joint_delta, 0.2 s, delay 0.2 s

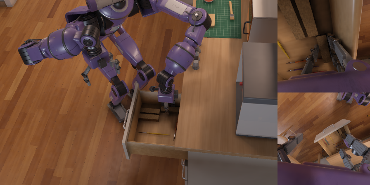R joints 152 105 -80 115 -63 110 -133, 486 -310 992, 0 0 -100, 0 100 0, 128. L joints 130 44 -106 97 -88 62 -54, 582 -31 608, 0 1 -100, -70 71 1, 35. Torso joints 202. Camera 1493 -649 2124, -56 29 -77, 57 82 -11

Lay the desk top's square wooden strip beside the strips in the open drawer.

L515509511506515516493500
